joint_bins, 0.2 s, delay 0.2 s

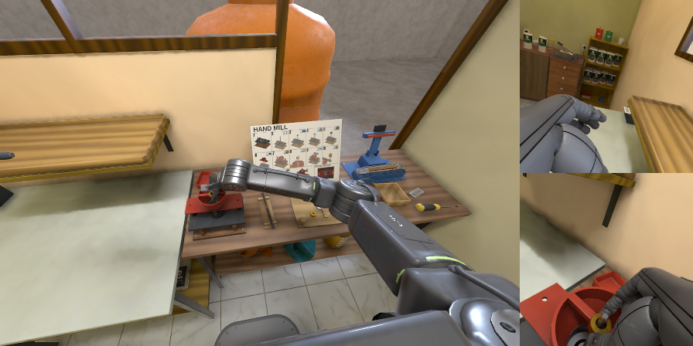R joints 61 17 -75 97 38 -63 69, 521 97 184, -8 34 -94, 96 27 2, 8, tips 13 24 104, 13 52 105, 5 38 53, -9 36 47, -18 35 43. L joints 13 142 -4 142 -111 78 5, 399 421 481, 79 25 -56, 30 -95 0, 81, tips 13 10 103, 18 -89 104, 3 -89 105, -11 -90 102, -24 -88 86. Torso joints 776. Base. Head -9 46. Camera 133 -11 668, 69 -11 -72, -15 -99 0

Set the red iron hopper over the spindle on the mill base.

128 128 128 128 128 128 128 0 128 128 128 128 128 128 128 128 128 128 128 128 128 128 128 128 128 128 128 128 128 128 255 128 128 128 128 128 128 128 128 128 128 128 128 128 128 128 128 128 128 128 128 128
